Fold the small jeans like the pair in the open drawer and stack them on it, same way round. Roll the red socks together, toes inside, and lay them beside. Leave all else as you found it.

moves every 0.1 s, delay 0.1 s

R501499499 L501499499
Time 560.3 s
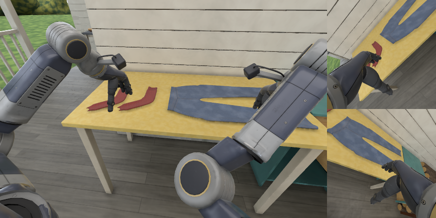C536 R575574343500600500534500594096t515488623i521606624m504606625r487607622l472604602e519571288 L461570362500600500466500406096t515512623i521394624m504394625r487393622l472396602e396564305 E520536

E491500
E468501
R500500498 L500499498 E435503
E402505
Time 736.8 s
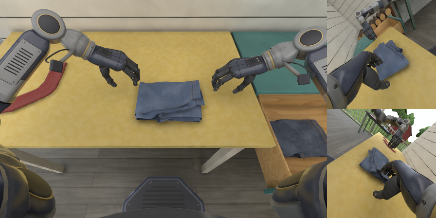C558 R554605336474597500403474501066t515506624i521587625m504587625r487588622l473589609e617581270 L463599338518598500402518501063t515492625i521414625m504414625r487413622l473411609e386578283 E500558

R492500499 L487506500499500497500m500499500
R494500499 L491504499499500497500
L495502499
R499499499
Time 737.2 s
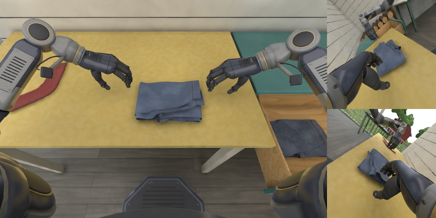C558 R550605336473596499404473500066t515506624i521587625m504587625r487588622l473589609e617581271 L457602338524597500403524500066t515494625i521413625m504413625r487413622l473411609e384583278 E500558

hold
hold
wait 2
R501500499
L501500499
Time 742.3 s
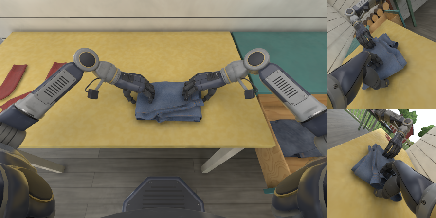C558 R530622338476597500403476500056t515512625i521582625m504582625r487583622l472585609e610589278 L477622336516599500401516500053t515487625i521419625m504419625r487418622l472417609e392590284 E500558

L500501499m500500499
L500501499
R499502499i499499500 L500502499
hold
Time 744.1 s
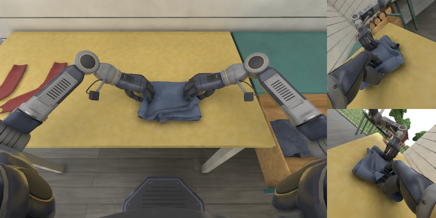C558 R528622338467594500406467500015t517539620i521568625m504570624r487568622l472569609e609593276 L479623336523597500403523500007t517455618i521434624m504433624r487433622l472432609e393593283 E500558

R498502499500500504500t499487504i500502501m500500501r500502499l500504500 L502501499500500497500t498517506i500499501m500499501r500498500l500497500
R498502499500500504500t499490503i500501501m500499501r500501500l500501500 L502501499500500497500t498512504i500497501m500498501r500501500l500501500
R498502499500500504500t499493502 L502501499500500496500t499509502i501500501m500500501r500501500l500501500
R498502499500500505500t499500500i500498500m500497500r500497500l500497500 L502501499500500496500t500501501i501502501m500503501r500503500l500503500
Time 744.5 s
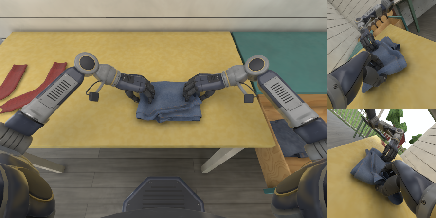C558 R527622338461592501408461500028t516526625i521568626m504569625r487569622l472571609e607596274 L480623336528596500404528500024t515472624i521433625m504433625r487433622l472432609e394596281 E500558

R497503499500500505500t500509498i500495499m500498499r500493500l500494500 L502501500500500496500t501489498i500505499m500502500r500504500l500504500
R497503500500500505500t501520494i500490497m500496498 L502501500500500496500t503474492i499511496m500505498r500505500l500505500
R497502500500500506500t503529490i499486496m500494498 L502501499500500495500t504463483i499518493m500509496r500504500l500504500
R498501499500500506500t504534484i499482493m500491497 L502501499500500495500t504468483i499518493m500509496r500503500
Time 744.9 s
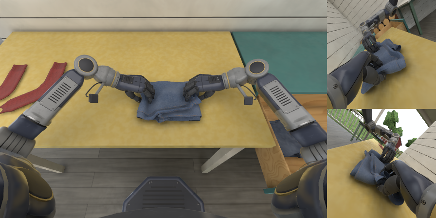C558 R526623338454589501411454500016t516534622i521564625m504566624r487564622l472565609e606599273 L480623336533594500406533500008t515460622i521438624m504437624r487438622l472436609e394598280 E500558

R499502498500500506500t504532484i499480493m500491497l501499500e497506497 L501501499500500495500t505470483i499519492m501510496l500502500
R499502499500499506500i499479492m501490497r501497499l501498500 L501502499500500496500t505472484
Rt503527486i499480493l500498500 L501502499500500498500t505473485i500520493r500502500
Rt502523489i500481494m501491497r500496500l500497500 L500501499500500499500t505475487i501518494m500509497l500501500
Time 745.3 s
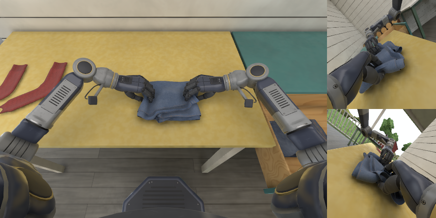C558 R526623338447585500415447500010t516540621i520565625m504565624r487563622l473564609e605602272 L481623336540592500408540500005t515457620i519437624m504437624r487439622l472438609e395601277 E500558

Rt502518492i500484495m500493498r500496500 Lt504478489i501517494
Rt501513495i500487496m500494498l500498500 Lt503480491i500516495r500503499l500501500
Rt500508497i499490497m500495499r500496499 L501502499t503484493i499514496m500507498l500501500
Rt499505499i500492498m500496499 Lt502486494i499512496l500501500
Rt499502500i500494499m500497500 Lt502489496i500511497m500506498l500501500
Rm500498500 Lt501492498i500509498m501505499
Rt499503500i500496499 Lt501494498i500508498m501504499
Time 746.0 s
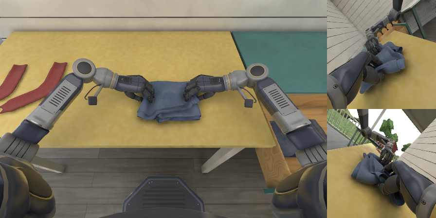C558 R526623338447585500415447499014t516535623i521564625m504564625r487560622l472561609e605602272 L481623336541591500409541500006t515459622i521438625m504437625r487440622l472440609e396602277 E500558

Rt499502499 Lt501495499i500507498r501502500l500501500
Rt499501500m500499500l500499500 Lt501497499i500505498m500503499r501503500
Ri500497500 Lt501499500i500504499m500502499
R499501499t499501500i500498500 Lt500499500i499503499
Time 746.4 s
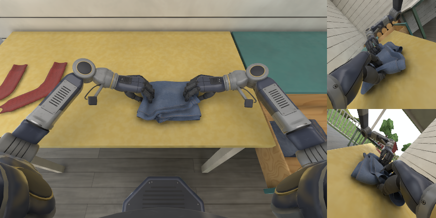C558 R526623338447585500415447500016t516533624i521563625m504564625r487560622l472560609e605602272 L481623336541591500409541500008t515461623i521438625m504438625r488442622l472441609e396602277 E500558

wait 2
Rt499501500 Lt501498500m500501500
Li500502500
Lt501498500
Lt500498500
Rt499507498i500496498m500498499 Lt501492498i500505499m500503500l500501500
Rt501521493i499488496m500494498 Lt502478491i500512496m500507498
Rt503534484i499481493m500490496 Lt505464482i499520492m500511496r500502499l500501500
Rt505539478i499477490m501488495 Lt506460476i499523489m500512494l500501500
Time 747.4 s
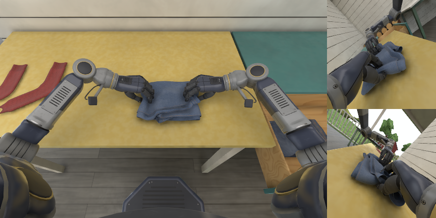C558 R526623338447585500415447500013t516535624i521562625m504563625r487560622l472560609e605602271 L481623336541591500409541500008t515462624i521439625m504439625r488443622l472442609e396602277 E500558

Rr501498500 Lt506462478i499523490
hold
Rt503536479m500488495r500497499l500499500 Lt508463478m501512495l500501500
Ri494477490m500487495r500496499 Lr500503500
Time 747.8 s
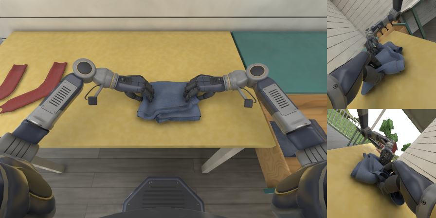C558 R526623338447585501415447500009t519538623i525562625m505563625r488560623l472560609e605602272 L481623336541591500409541500005t513460623i516440625m503440625r488443622l472443609e396602277 E500558

Rt502537479l500499500 Li503524490
Ri498475490
Lt507462477
Rl500499500 Lm502513494l500501500
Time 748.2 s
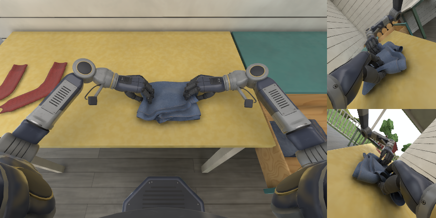C558 R526623338447585500415447499009t515539622i515562625m504562625r487559622l472559609e605602272 L481623337541591500409541500004t518459623i526440625m503440625r487444622l472444609e396602277 E500558

hold
Rr500497499
hold
L500501498t503462477
R499499500 L500499498
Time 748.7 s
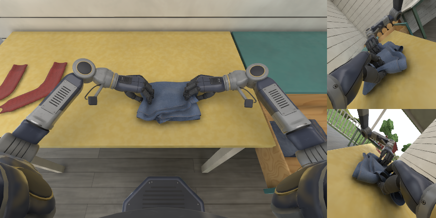C558 R526623338447585500415447499009t516539623i516562625m504562625r487559622l472558609e605602272 L481623337541591500409541500004t519459623i527440625m505440625r488445622l472445609e396602277 E500558

R499496500499501499500 L500497498500501501500r500502499
R499494500499501498500 L501494499500501502500
R499491499500501497500m500487495 L501490499e496491506
R499487499500500497500r501497499 L500487499500500501500e496489506
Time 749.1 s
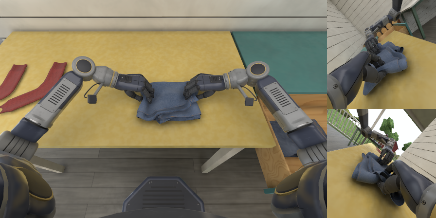C558 R525620338449586500414449500009t515538623i516562625m504562625r487558622l472558609e606600272 L481620336539592499408539500004t519459623i527440625m505440625r487446622l472445609e395600278 E500558

R499485499500500497500 L500485499500500501500
R499484499500500497500t505537479r501497499l500499500 L501485499501500502500
R500484499500501497500 L501485499
R500485499500501497500i504474490 L500484499500500501500
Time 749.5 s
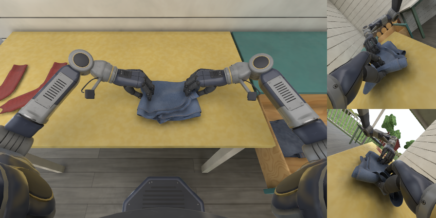C558 R525614338453588500412453501009t515538623i516562625m503561625r487558622l472557609e607596274 L482614336537593500407537500004t519459623i527440625m505440625r487446622l472445609e394596280 E500558

R499485499500501497500t506538478 L500484499500501502500
R499485499500500497500i503474489r500497499e505486508 L500485499
R500485499500500497500i502474489m501487495r500496499 L500486499500500501500
R500487499500500497500l500499500 L500487498500500501500
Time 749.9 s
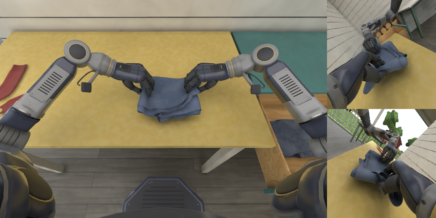C558 R525609338457590500410457501009t518538623i521562626m503561625r487558622l472557609e609592276 L482609336535594500407535501004t519459623i527440625m505440625r487446622l472445609e393593283 E500558

R500489499500500498500i500473488m501487494 L500489498500500501500m500514494
R500492499500501498500t504539478 L500492499500500501500e498492504
R500494499 L500494499
hold
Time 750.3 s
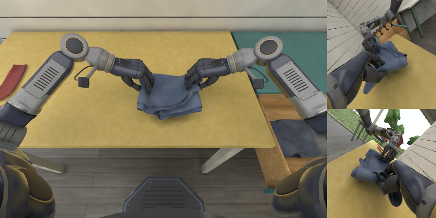C558 R525605338460591500409460501008t517538623i518562626m503560625r487556622l472556609e610588278 L482605336534594500406534501004t519459623i527440625m505440625r487446622l472445609e392590284 E500558

Rt505540477m501487494 Ll500501500
hold
hold
R500499499500500500500
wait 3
R500499499
R500498499 L500498499500500501500
R500495496500500498500 L500495497500500502500
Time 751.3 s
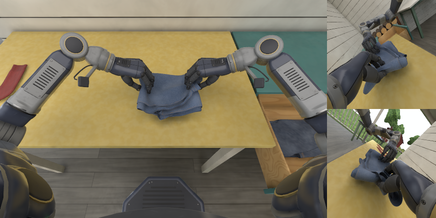C558 R525604338459591500409459501008t517538623i518562626m503560625r487556622l472556609e610588279 L482604336534594500406534501004t519459623i527440625m505440625r487446622l472445609e392589285 E500558

R500491494500500497500 L500492494500500504500
R499487491500500496500r500497499 L500487490501500506500
R499484489500500494500 L501484488501500507500
R499483488500500494500e506480504 L501483488500500507500
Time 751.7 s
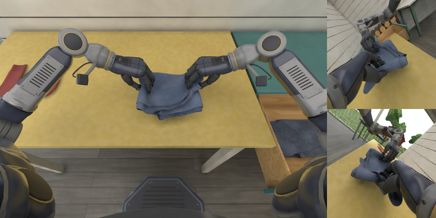C558 R525600335464593500407464501008t517538624i518562626m503560625r487556622l472556609e612583279 L482600333527596500404527501004t519459623i527440625m505440625r487446622l472445609e391584287 E500558

R499484489500500494500e506480504 L501484489500500507500
R499487491500500495500e503485504 L501487491500500506500
R499490493500499497500l501499500e502490503 L501490494500500504500
L500495496500500502500
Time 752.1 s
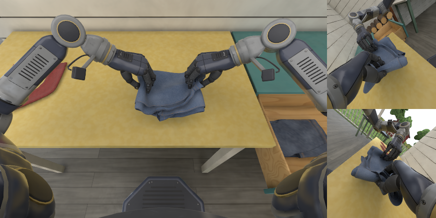C558 R525595331471596500404471501008t517538624i518562626m503560625r487556622l472556609e613577281 L482595330519598500402519500004t519459623i527440625m505440625r487446622l472445609e390577289 E500558

R500498498
L499499499
hold
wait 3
B499496500
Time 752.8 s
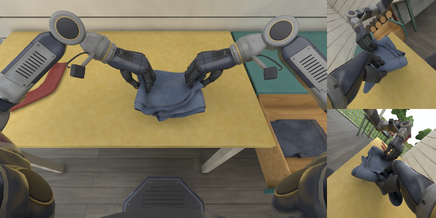C558 R525594330472596499404472500008t517538624i518562626m503560625r487556622l473555609e614576281 L482594329517598500402517500004t519459623i527440625m505440625r487446622l472445609e390576290 E500558

B498489500
B496482500
B495475500
B493468500
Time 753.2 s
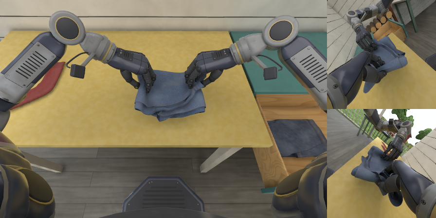C558 R525594330472596499404472500008t517538624i518562626m503560625r487556622l473555609e615576280 L482594329518598500402518500004t519459623i527440625m505440625r487446622l472445609e391576290 E500558

B492462501
B491456501
B490451501
B488446500
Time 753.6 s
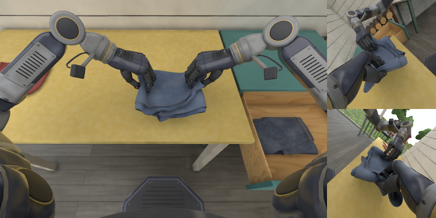C558 R525594330472596499404472500008t517538624i518562626m503560625r487556622l473555609e614576281 L482594329518598500402518500004t519459623i527440625m505440625r487446622l472445609e390576290 E500558

B487442500
B487438501
B486435501
B486433500
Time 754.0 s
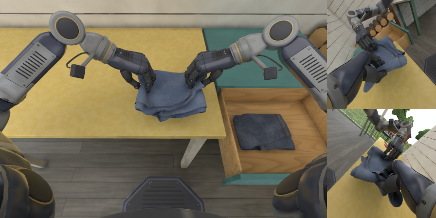C558 R525594330472596499404472500008t517538624i518562626m503560625r487556622l473555609e614576281 L482594329518598500402518500004t519459623i527440625m505440625r487446622l472445609e390576290 E500558

B485432500
B485431501
B485430501
B486431501
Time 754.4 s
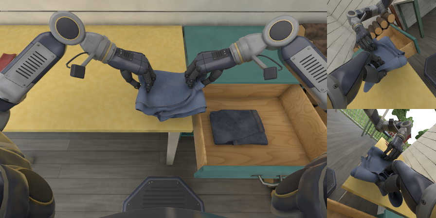C558 R525594331472596499404472500008t517538624i518562626m503560625r487556622l473555609e618576280 L482594329517598500402517500004t519459623i527440625m505440625r487446622l472445609e394576289 E500558

B486433501
B486435501
B487437500
B488441500
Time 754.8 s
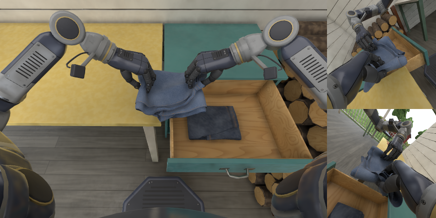C558 R525594331472596499404472500008t517538624i518562626m503560625r487556622l473555609e617576280 L482594329517598500402517500004t519459623i527440625m505440625r487446622l472445609e393576289 E500558

B488445501
B489450501
B490456500
B492462500
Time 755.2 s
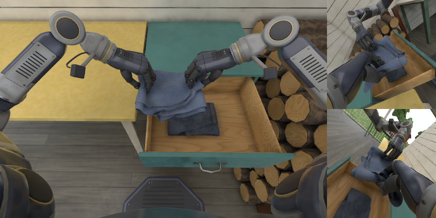C558 R525594331472596499404472500008t517538624i518562626m503560625r487556622l473555609e615576280 L482594329517599500401517500004t519459623i527440625m505440625r487446622l472445609e391576290 E500558

B493467501
B495474501
B496481500
B497488500
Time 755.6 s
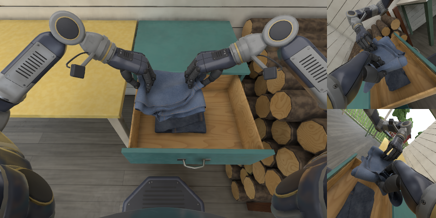C558 R524594331472596499404472500008t517538624i518562626m503560625r487556622l473555609e613576281 L482594329517599500401517500004t519459623i527440625m505440625r487446622l472445609e389576290 E500558

B499495500
hold
hold
hold
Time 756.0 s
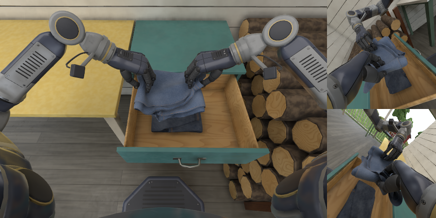C558 R524594331472596499404472500008t517538624i518562626m503560625r487556622l473555609e613576281 L482594329517598500402517500004t519459623i527440625m505440625r487446622l472445609e389576290 E500558

hold
hold
hold
hold
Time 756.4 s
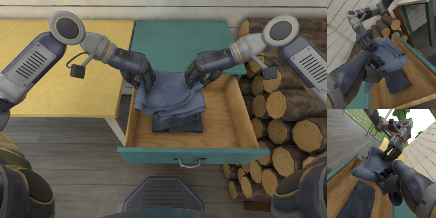C558 R525594330472596499404472500008t517538624i518562626m503560625r487556622l473555609e614576281 L482594329517598500402517500004t519459623i527440625m505440625r487446622l472445609e390576290 E500558

R501500502 L502500502
R504501504500500499500 L504501505500500501500
R507502507500500498500 L507503508500500502500
R509503510500501498500 L509504510500501502500
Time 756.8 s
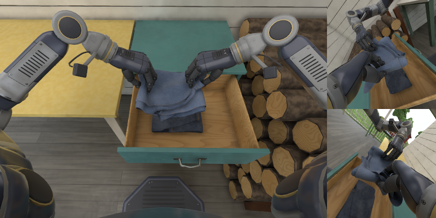C558 R526594332472596499404472500008t517538624i518562626m503560625r487556622l473555609e614576281 L483594330517599500401517500004t519459623i527440625m505440625r487446622l472445609e391576291 E500558

R511505512500501497500 L511505512500501502500
R512508514501501496500 L512507514501500503500
R512511515501501496500 L512510516501500504500
R512513515500501496500e497497506 L512512516500501504500
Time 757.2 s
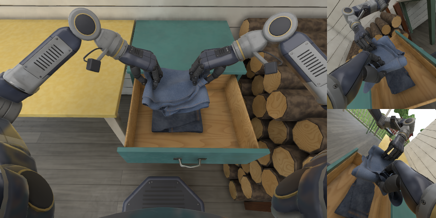C558 R531598338477597500403477501008t517538624i518562626m503560625r487556622l473555609e612576283 L488598337513599500401513501004t519459623i527440625m505440625r487446622l472445609e398574299 E500558

R510514512500501496500e498496505 L511515513500501504500
R508515509500501495500 L509516510501500504500
R507518506501501496500 L507518506501500503500e509500507
R506521505501500496500 L505521505500500503500
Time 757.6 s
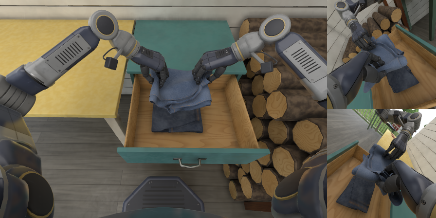C558 R535604343482598500402482501008t517538624i518562626m503560625r487556622l473555609e612575284 L492604342507600500400507502004t519459623i527440625m505440625r487446622l472445609e402574302 E500558

R504523504500500497500 L505523504500500503500
R503525503500500497500 L504525503501500503500
R502526502500500497500e497506501 L503526502501500503500
R502526501500501497500e497505501 L502526501500500503500
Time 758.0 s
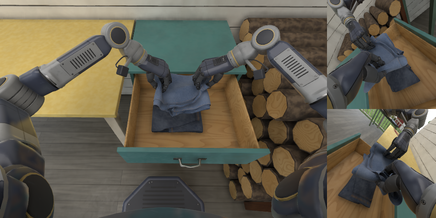C558 R537614345486599500401486501008t517538624i518562626m503560625r487556622l473555609e610579284 L495614345503600500400503502004t519459623i527440625m505441625r487446622l472445609e405576304 E500558

R501525500500501497500e497507500 L501525500500500503500
R500524499500500497500 L500525499
R500524499 L499525499501500502500
R500524499 L499524499501500502500e504506500
